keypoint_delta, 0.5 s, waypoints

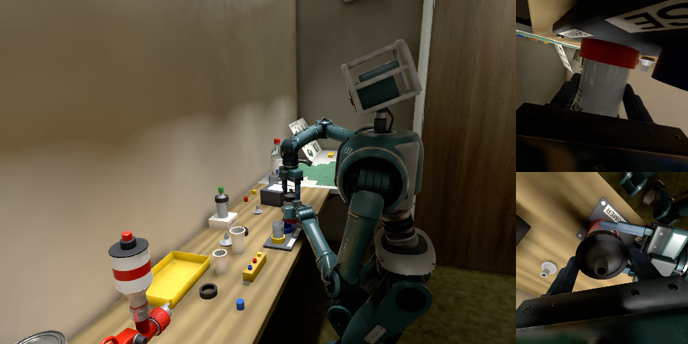R 119 478 1290, 0 100 0, 52 0 -86, 76. L 120 537 1287, -15 23 96, -99 0 -15, 65. Base. Camera 606, -1 28 96, 100 5 0

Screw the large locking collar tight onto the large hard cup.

R500500500588501502413501500 L499500500512500502493500498 B499499500
